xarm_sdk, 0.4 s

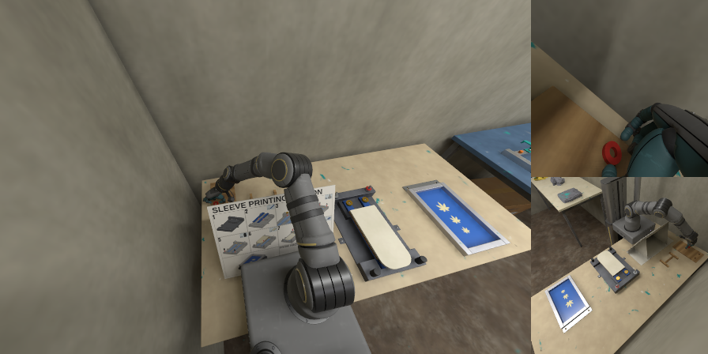R 499 273 12, 0 0 -100, 19 98 0, 21, tips 14 16 91, 14 63 92, 5 36 62. Base. Camera 15 142 737, 62 -14 -77, -22 -98 0
arm.set_servo_cartesian([498.7, 272.9, 12.1, 180.0, 0.1, 169.2])
arm.set_gripper_position(221)
arm.move_thumb(13.6, 16.0, 91.0)
arm.move_index(13.7, 62.6, 91.6)
arm.move_middle(5.2, 36.4, 62.4)
base.move(0.0, 0.0, 0.0)

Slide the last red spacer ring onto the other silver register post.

arm.set_servo_cartesian([498.5, 273.4, 6.8, 180.0, 0.2, 169.2])
arm.set_gripper_position(194)
arm.move_thumb(13.6, 19.0, 91.0)
arm.move_index(13.7, 59.6, 91.6)
arm.move_middle(5.2, 36.5, 61.8)
